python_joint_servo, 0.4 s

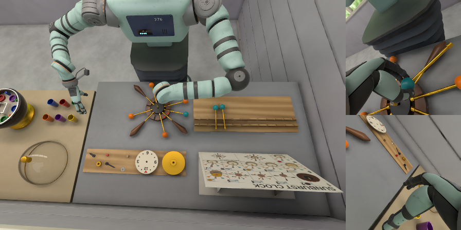R joints -10 61 13 135 72 -81 49, 380 -363 840, 0 -1 -100, 99 11 0, 81, tips 13 -10 103, 18 89 104, 3 90 105. L joints 76 40 -77 112 -108 88 94, 329 46 808, 9 17 -98, 81 56 17, 20, tips 13 -23 104, 20 -56 106, 5 -55 105. Torso joints 198. Base. Camera 731 146 1619, -35 -7 -93, -4 100 -6
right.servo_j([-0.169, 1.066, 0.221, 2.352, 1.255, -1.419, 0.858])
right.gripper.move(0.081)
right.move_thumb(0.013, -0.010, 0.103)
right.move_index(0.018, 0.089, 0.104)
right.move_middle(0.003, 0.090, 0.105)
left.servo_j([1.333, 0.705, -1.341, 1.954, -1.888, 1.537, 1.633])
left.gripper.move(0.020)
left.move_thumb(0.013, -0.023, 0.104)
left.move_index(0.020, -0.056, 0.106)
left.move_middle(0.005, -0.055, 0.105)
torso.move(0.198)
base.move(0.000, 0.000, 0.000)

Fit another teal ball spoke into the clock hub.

right.servo_j([-0.170, 1.064, 0.222, 2.353, 1.255, -1.418, 0.858])
left.servo_j([1.564, 0.246, -1.465, 1.539, -1.825, 1.676, 1.215])
left.gripper.move(0.006)
left.move_thumb(0.015, -0.042, 0.097)
left.move_index(0.018, -0.045, 0.102)
left.move_middle(0.005, -0.046, 0.101)
